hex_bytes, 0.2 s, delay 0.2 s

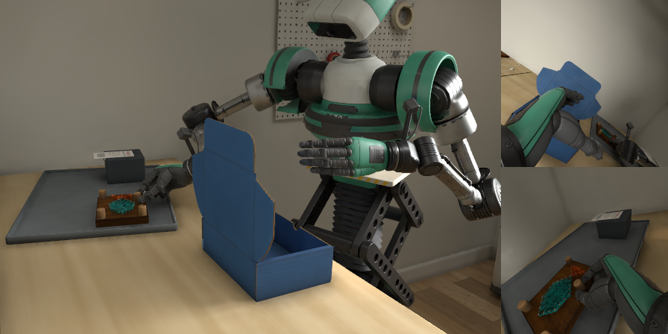R -269 392 1153, -67 61 -42, -54 -1 84, 6, tips 16 32 124, 16 60 126, 7 45 63, -10 43 56, -22 41 51. L 138 219 962, -86 15 49, 51 22 83, 96, tips 15 12 123, 21 -106 124, 4 -106 125, -13 -107 122, -28 -104 102. Base. Camera 430, 0 26 97, 100 -1 0

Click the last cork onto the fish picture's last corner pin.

800800800800800800D948027C47FF80284D7FF80180681A800800800800800800800800800800800800000800800800800800800800800800800800800800800800800800800
